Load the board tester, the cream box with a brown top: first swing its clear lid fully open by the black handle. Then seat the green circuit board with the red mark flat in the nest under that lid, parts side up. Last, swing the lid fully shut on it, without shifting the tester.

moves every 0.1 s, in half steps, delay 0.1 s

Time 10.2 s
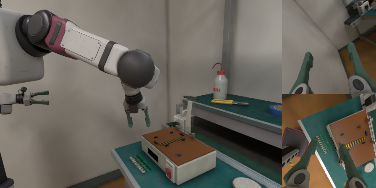C513 R492571419510595530599494486062e495505345 L345554511587511547540540418100e298537426

R489546478494464501500
R497546479493464503500
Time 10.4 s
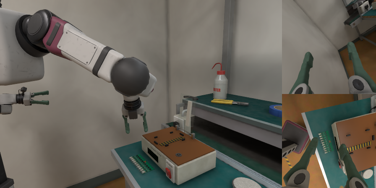C513 R490576417506596529600494501062e492509343 L345554511587511547540540418100e298537426

R499544480493464503500
R499544482494464501500
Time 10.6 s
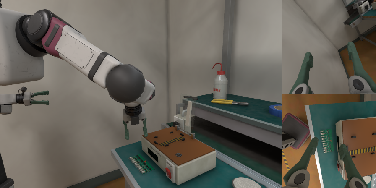C513 R490582414501596527599495515062e489512342 L345554511587511547540540418100e298537426

R499544482492462501500
R501540482494464501500
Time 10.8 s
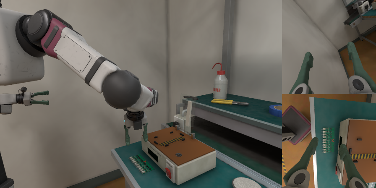C513 R489587412497597525596496528062e487516342 L345554511587511547540540418100e298537426

R501532484496474501500
R500522490496482499500
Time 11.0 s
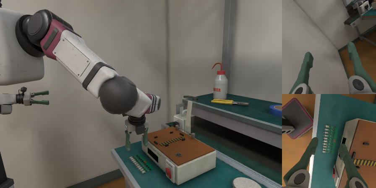C513 R489591410493597521591498541062e485519342 L345554511587511548540540418100e298537426

R499510496
hold
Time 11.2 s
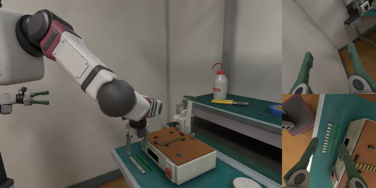C513 R489594409491598519588498548062e484520343 L345554511587511548540540418100e298537426

R500500500500500500500
hold
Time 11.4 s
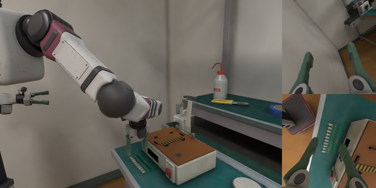C513 R489594409491598519587498549062e483521343 L345554511587511548540540418100e298537426

hold
R504514503
R505530507
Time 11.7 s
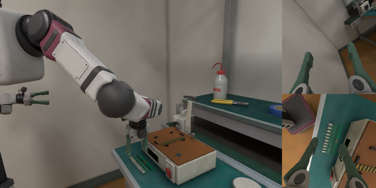C513 R489594409491598519587498549062e483521343 L345554511587511548540540418100e298537426

R505546509
R504556511
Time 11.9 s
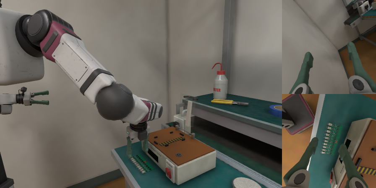C513 R490598409491598519587498549062e482523344 L345554511587511548540540418100e298537426

R505548509
R501534504
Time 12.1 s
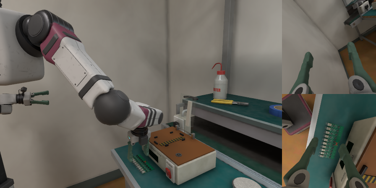C513 R490604410491598519587499549062e479527347 L345554511587511548540540418100e298537426

R500526500
R500520498
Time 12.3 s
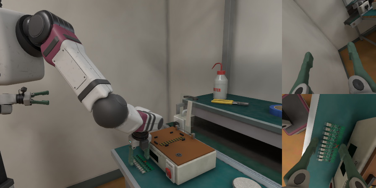C513 R491608411491598519587499549062e478530349 L345554511587511548540540418100e298537426

R500510498
hold
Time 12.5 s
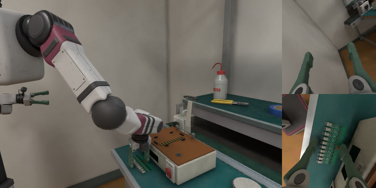C513 R491610411491598519587499549062e477531350 L345554511587511548540540418100e298537426

hold
R500504500500498500482
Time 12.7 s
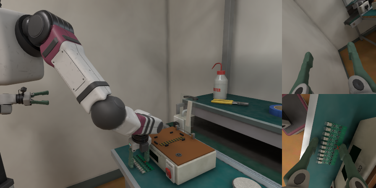C513 R491610411491598519587499549062e477531350 L345554511587511548540540418100e298537426

hold
hold
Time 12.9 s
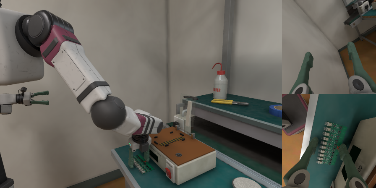C513 R491610411491598519587499549062e477531350 L345554511587511548540540418100e298537426

hold
hold
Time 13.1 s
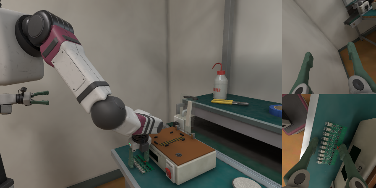C513 R490610411491598519587499549059e477531350 L345554511587511548540540418100e298537426

hold
R504504501
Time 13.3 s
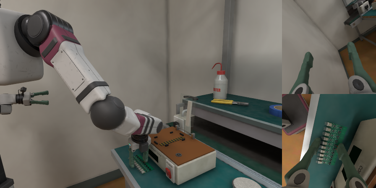C513 R490610411491598519587498549046e477531350 L345554511587511547540540418100e298537426

hold
hold
